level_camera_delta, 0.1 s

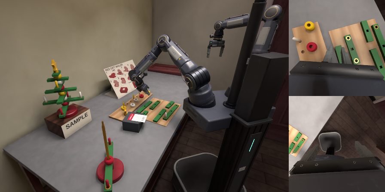R 571 280 1267, 0 100 0, 96 0 28, 110. L 18 555 1142, 46 82 35, 62 0 -79, 25. Base. Camera 656, -1 45 89, 100 1 0

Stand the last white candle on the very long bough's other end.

R500500500 L476497550504489497500 B500500500
